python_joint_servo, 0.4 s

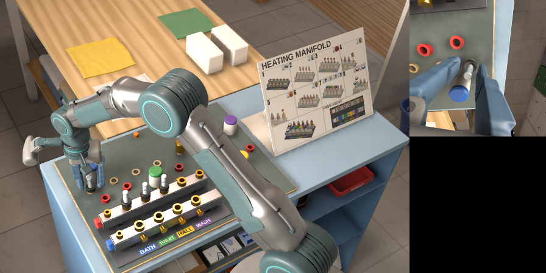R joints -24 46 84 0 49 45, 609 256 46, -1 0 -100, 35 93 0, 36. Torso joints 214. Base. Camera -330 502 1172, 59 -40 -70, -52 -85 5
arm.servo_j([-0.416, 0.809, 1.473, 0.002, 0.862, 0.778])
arm.gripper.move(0.036)
torso.move(0.214)
base.move(0.000, 0.000, 0.000)

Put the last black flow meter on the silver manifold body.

arm.servo_j([-0.414, 0.833, 1.480, 0.000, 0.831, 0.777])
